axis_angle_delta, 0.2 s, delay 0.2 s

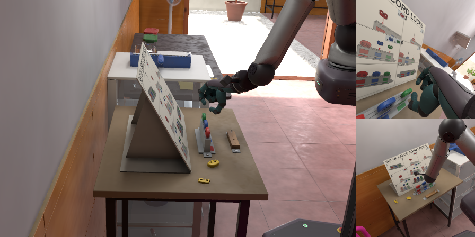R 496 164 866, 31 -12 -94, 72 -62 32, 10, tips 17 29 106, 18 65 108, 6 43 75, -10 40 66, -21 39 60. Base. Camera 359 1542 1373, 15 -92 -37, -98 -18 4

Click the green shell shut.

position: 0.1 -0.1 -0.3; rotation: -0.62 0.43 0.66 20.4; thumb: 0.0 -0.1 -0.1; index: 0.0 0.0 0.0; middle: -0.1 0.0 0.0; ring: 0.0 0.0 -0.1; little: 0.0 0.0 0.0
base: 0.0 0.0 0.0
